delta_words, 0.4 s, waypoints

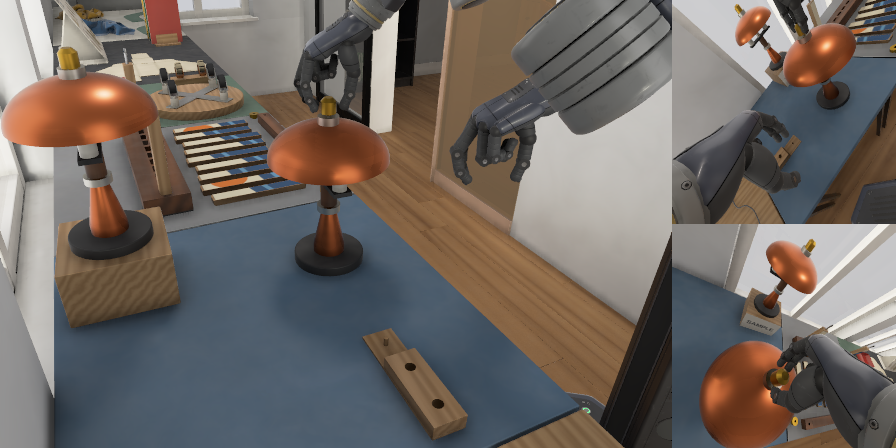R -10 267 842, 1 100 1, -100 1 0, 33, tips 15 23 124, 24 71 126, 6 70 125, -10 40 63, -21 39 57. L 219 316 680, 0 100 0, 100 0 1, 55, tips 15 -12 124, 24 -82 126, 6 -82 126, -10 -40 66, -22 -39 59. Base. Camera 1348, 0 51 86, 100 0 0

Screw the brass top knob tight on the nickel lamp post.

R away 1 ccw 44 open 1t500500500m500500500r500500503l500500503 L away 1 tipaway 0 open 1t500500500i500500500m500500500r500500499l500500500 B500500500
